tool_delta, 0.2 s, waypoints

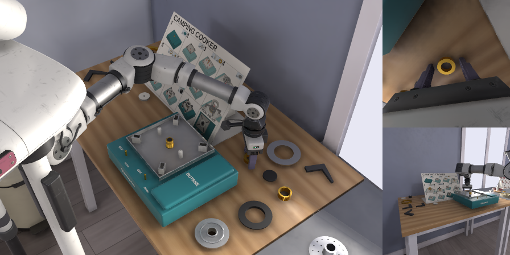R 182 1077 971, 0 100 0, -8 0 100, 62. Base. Camera 1089, 0 70 72, 100 1 0

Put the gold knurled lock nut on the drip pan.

R500500500500500500460 B500500500
